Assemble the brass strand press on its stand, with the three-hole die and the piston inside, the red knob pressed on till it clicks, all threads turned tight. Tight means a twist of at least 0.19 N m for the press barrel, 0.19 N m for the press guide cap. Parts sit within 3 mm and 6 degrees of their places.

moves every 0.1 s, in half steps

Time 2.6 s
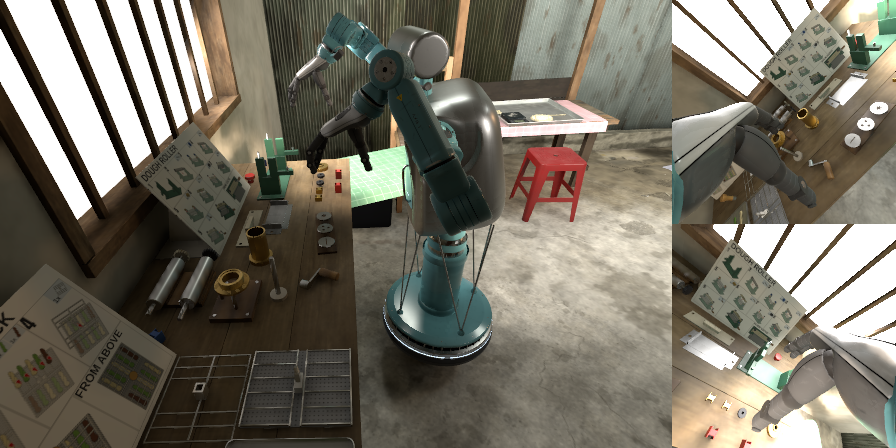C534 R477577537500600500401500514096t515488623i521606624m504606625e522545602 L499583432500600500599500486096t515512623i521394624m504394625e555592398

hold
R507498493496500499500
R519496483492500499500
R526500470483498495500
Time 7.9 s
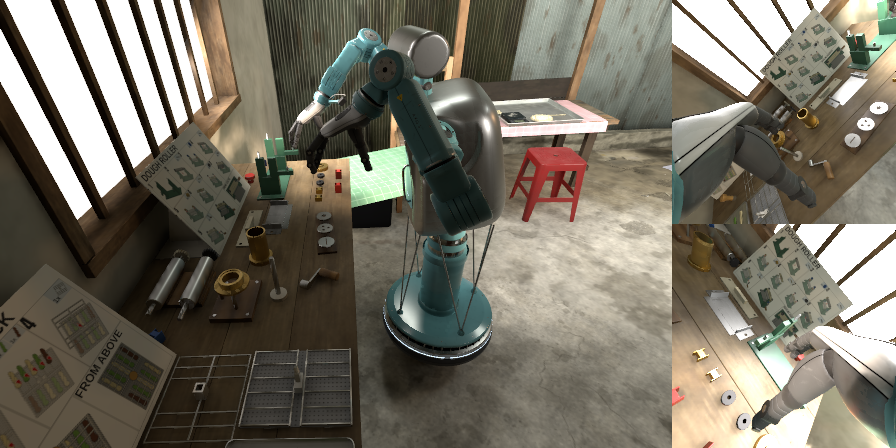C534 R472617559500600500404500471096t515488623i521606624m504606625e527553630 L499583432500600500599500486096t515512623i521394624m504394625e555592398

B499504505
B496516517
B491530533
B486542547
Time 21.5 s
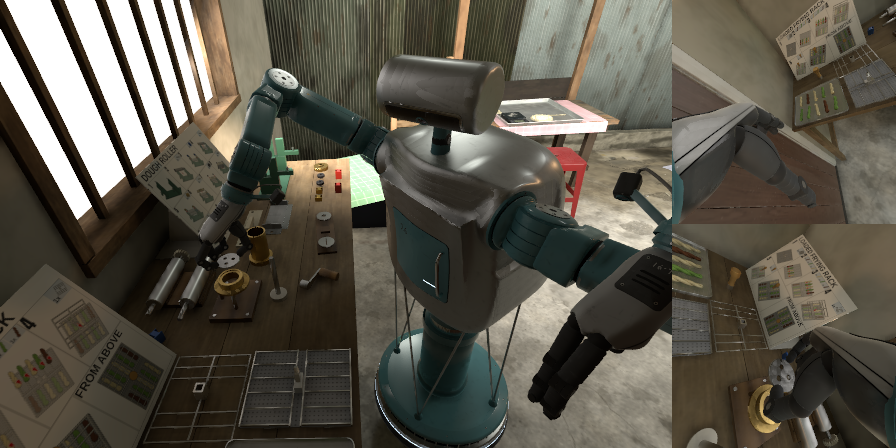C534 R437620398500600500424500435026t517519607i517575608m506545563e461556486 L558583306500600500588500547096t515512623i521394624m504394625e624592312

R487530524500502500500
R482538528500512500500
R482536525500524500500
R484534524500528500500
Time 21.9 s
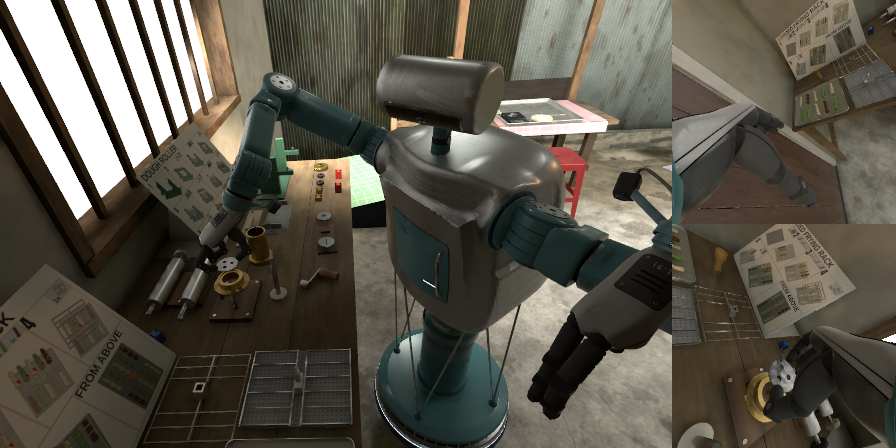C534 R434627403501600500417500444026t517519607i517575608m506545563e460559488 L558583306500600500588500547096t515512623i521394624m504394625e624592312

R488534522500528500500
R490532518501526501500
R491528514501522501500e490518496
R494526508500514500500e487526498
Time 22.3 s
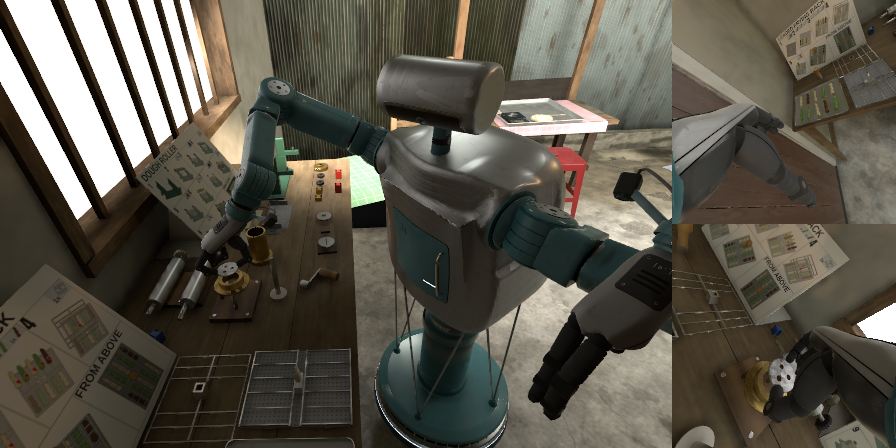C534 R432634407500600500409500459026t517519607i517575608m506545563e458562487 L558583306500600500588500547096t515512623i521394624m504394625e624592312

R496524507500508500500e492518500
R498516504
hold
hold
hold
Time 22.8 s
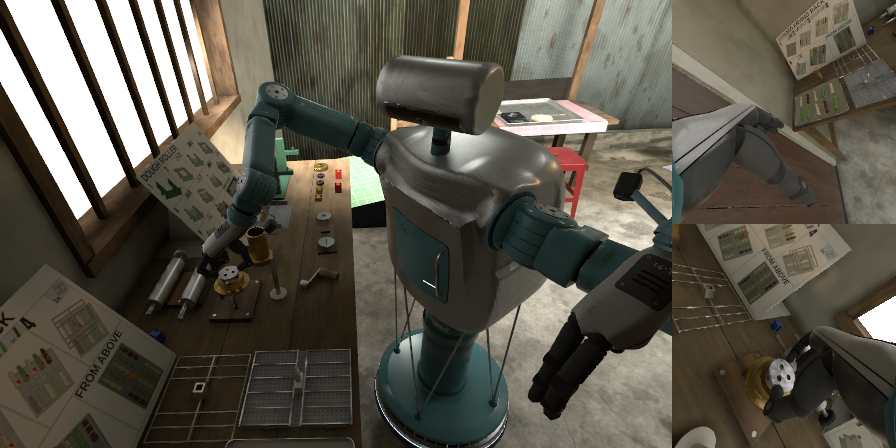C534 R431637408500600500408500461026t517519607i517575608m506545563e457564487 L558583306500600500588500547096t515512623i521394624m504394625e623592312

R501502499
R503502500
R501504501
R500504500
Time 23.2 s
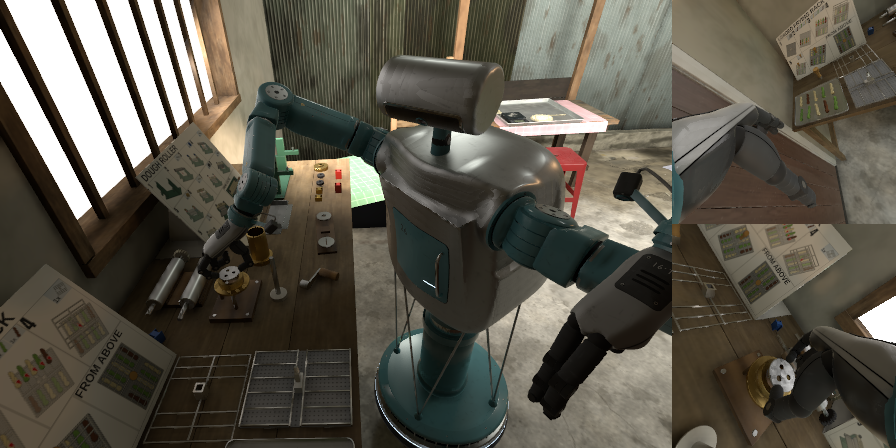C534 R431637408500600500408500461026t517519607i517575608m506545563e457564487 L558583306500600500588500547096t515512623i521394624m504394625e623592312

R500508500
R500510500
R500510500
R500510500
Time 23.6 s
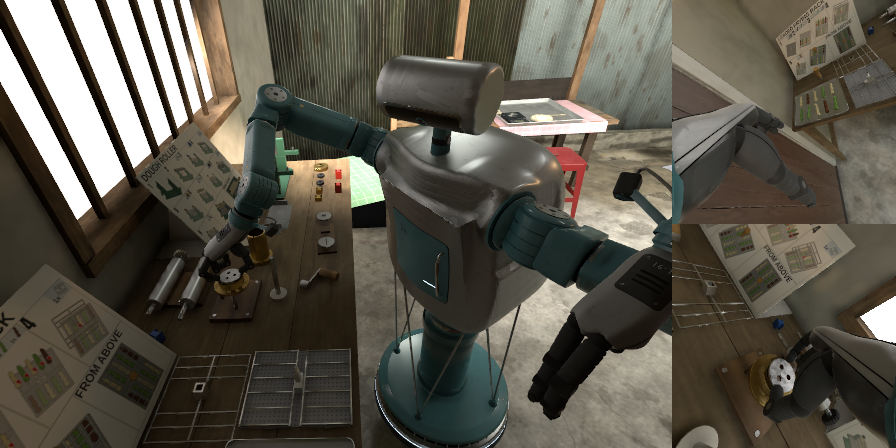C534 R431639408500600500408500461026t517519607i517575608m506545563e457565487 L558583306500600500588500547096t515512623i521394624m504394625e623592312

hold
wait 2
Rt500503499i500497499
Rt500501500i500499500
R500500500t499499500i500501500
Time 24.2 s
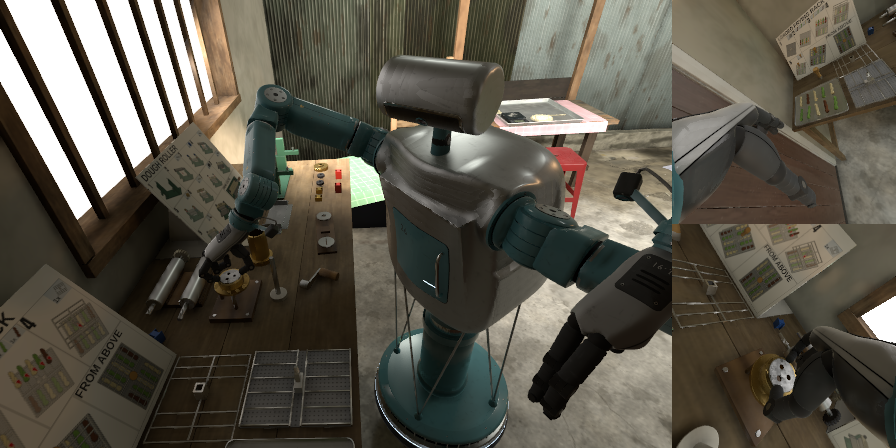C534 R432639408500600500408500461026t516518607i517575608m506545563e456566486 L558583306500600500588500547096t515512623i521394624m504394625e623592312

Rt499498500i500502500
Rt499497501i500503500
Rt500497502i499503501
Rt500497502i499503501
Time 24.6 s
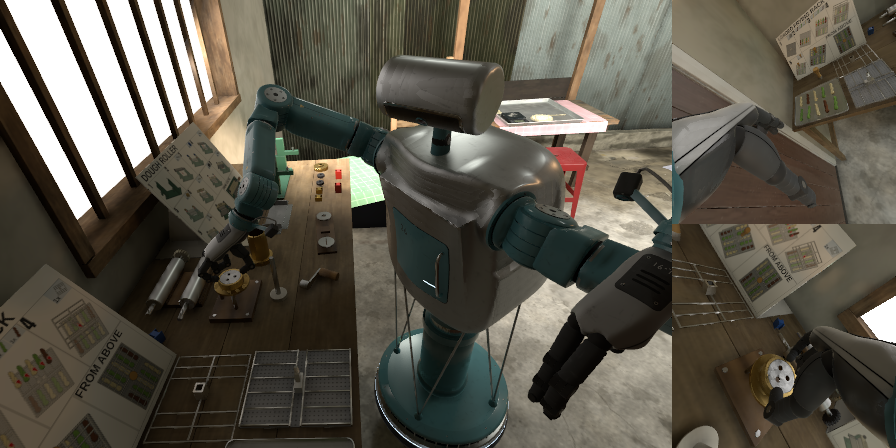C534 R431639408500600500408500461030t515516608i516578608m506545563e456566486 L558583306500600500588500547096t515512623i521394624m504394625e623592312

Ri500501501
R500498500t500497502
R501492501
R501484501t501497501
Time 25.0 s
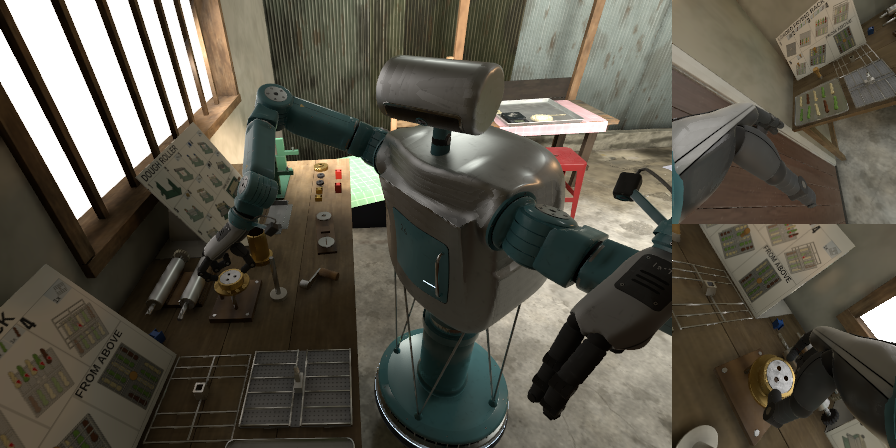C534 R432638408500600500408500461033t515513610i516579609m506545563e457565487 L558583306500600500588500547096t515512623i521394624m504394625e623592312

R500474500t501500499m500499504
R499470499t500501499m500499507
R499472499i499500500m500499507
R500482500m500500506
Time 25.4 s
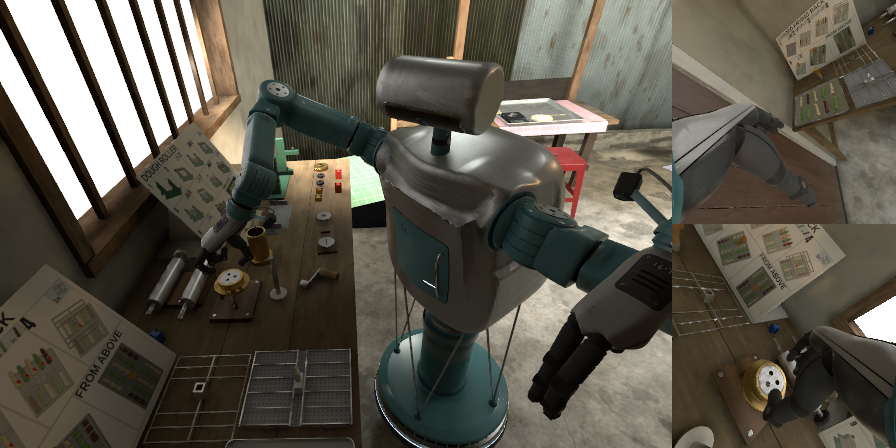C534 R431632408500600500408500461032t516514609i516579609m506543570e458563488 L558583306500600500588500547096t515512623i521394624m504394625e623592312

Rm500500504
Rt500500499m500500503
R500500500
hold
Rt500500501i500501502m500500501
Rt501496508i500507510m499501512
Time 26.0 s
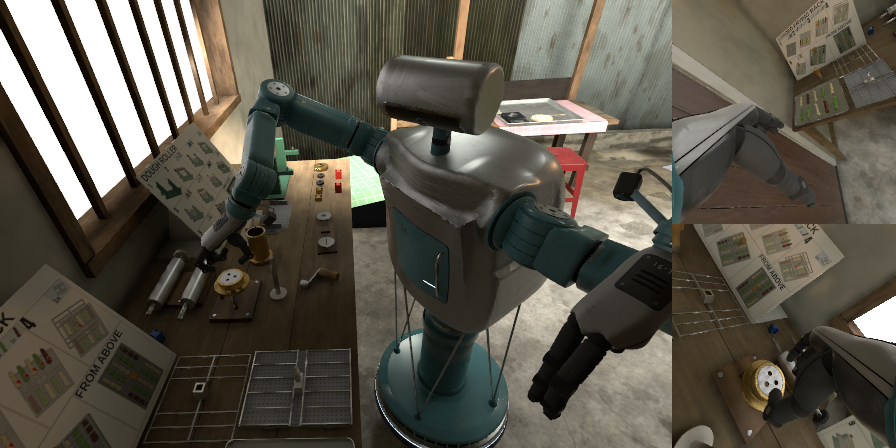C534 R432632408500600500408500461032t516514608i515579609m506543574e458563488 L558583306500600500588500547096t515512623i521394624m504394625e623592312

Rt503487514i502517515m498512533
Rt500479513i504520512m498542546
Rt497479507i505515505m499554537
Rt500487501i504506501m500544516
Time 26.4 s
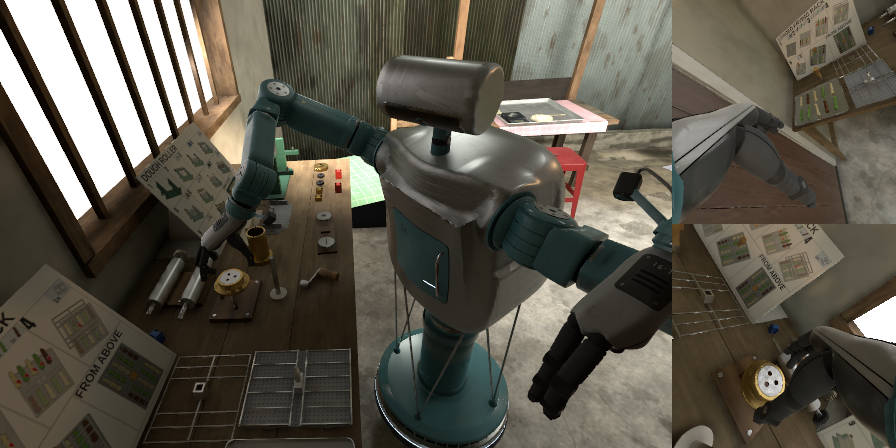C534 R431632408500600500408500461089t516491624i520603625m504588626e458563488 L558583306500600500588500547096t515512623i521394624m504394625e623592312

Rt499495500i502504500m500527502
Rt499498499
Rt499499500
R500500503t500503501i500498501m500498500
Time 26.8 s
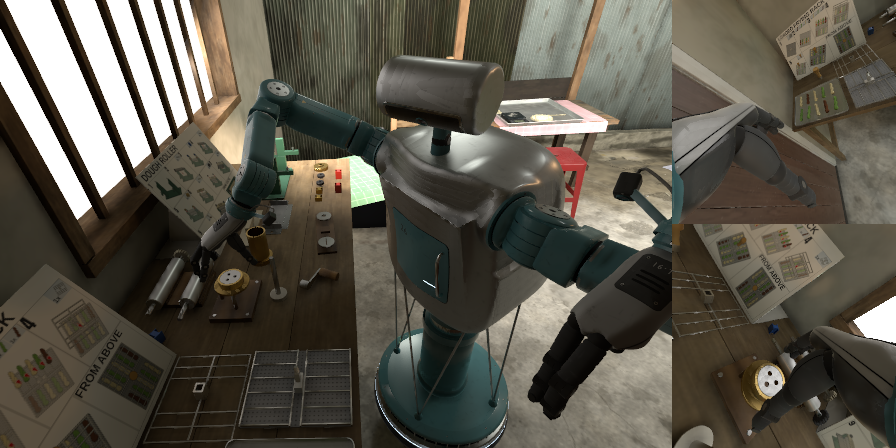C534 R431632408500600500408500461096t515488623i521605625m504606625e458563488 L558583306500600500588500547096t515512623i521394624m504394625e623592312

R504498518t500508502i500493501m500491500e505492517
R509496541500498500500t500513501i500488501m500488500
R511494564500486500500t500512500i500488500m500488500
R514496575500474500500t500507501i500496501m500498500
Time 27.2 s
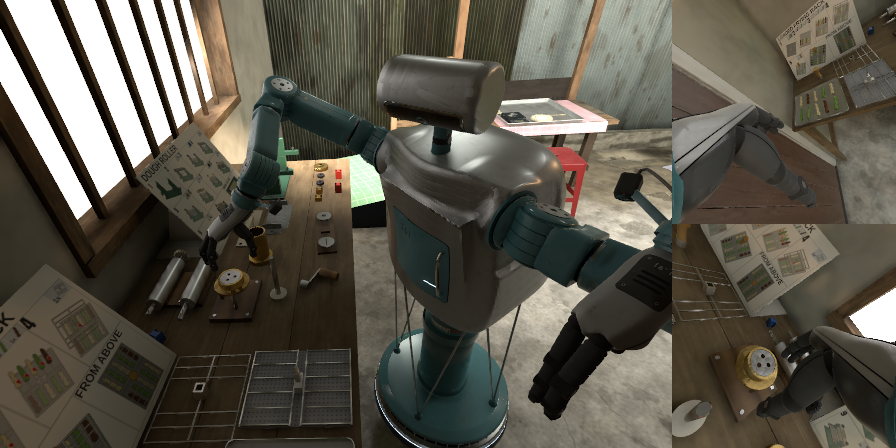C534 R433631418500600500411500455075t516502625i521591626m504592625e459563497 L558583306500600500588500547096t515512623i521394624m504394625e624591312

R517494584500466500500t499499500i500501500m500499500e522544615
R518492588500464500500t500502500i500501500m500499500e533554624
R517494584500466500500t500518500i500489500m500493500e539562613
R514494578501468499500t502533496i500480499m500489499e543560597
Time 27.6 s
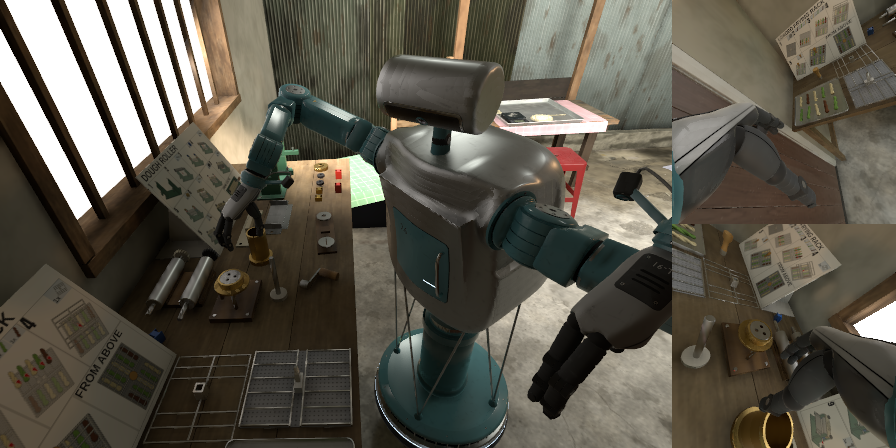C534 R437630435499600499425499434060t515512625i521586626m504589625e466573522 L558583306500600500588500547096t515512623i521394624m504394625e624592312

R513496568501472499500t500497499i500501499m500499500
R511494558501476499500t499489499i500505499m500499500
R510496545501484499500t499481500i500510499m500505500
R506498536501490499500i500504500m500503500
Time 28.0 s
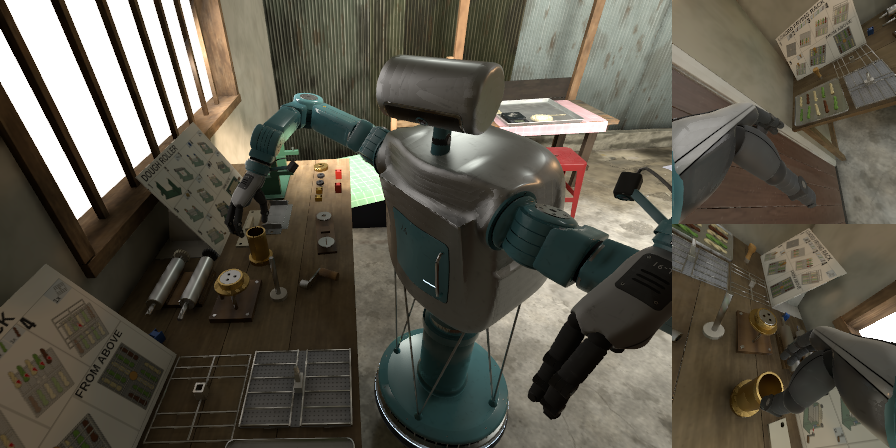C534 R439629447500600500435500424067t515507624i521588625m504588625e474583535 L558583306500600500588500547096t515512623i521394624m504394625e624592312

R504500521
hold
hold
hold
